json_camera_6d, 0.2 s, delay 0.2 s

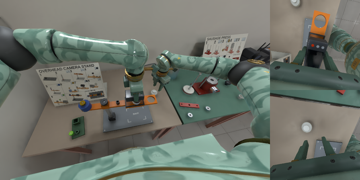R 153 -21 613, 0 62 79, 52 67 -53, 42. L 1 21 437, 1 60 80, 13 79 -60, 51. Base. Camera 624, 0 -61 -79
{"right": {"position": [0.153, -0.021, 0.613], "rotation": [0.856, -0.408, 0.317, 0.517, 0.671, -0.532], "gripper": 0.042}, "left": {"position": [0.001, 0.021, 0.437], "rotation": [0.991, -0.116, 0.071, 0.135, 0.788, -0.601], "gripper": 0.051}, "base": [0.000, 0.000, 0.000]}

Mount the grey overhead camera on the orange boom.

{"right": {"position": [0.152, -0.021, 0.613], "rotation": [0.856, -0.409, 0.317, 0.517, 0.671, -0.532], "gripper": 0.042}, "left": {"position": [0.000, 0.029, 0.448], "rotation": [0.991, -0.118, 0.069, 0.135, 0.788, -0.601], "gripper": 0.041}, "base": [0.000, 0.000, -0.001]}
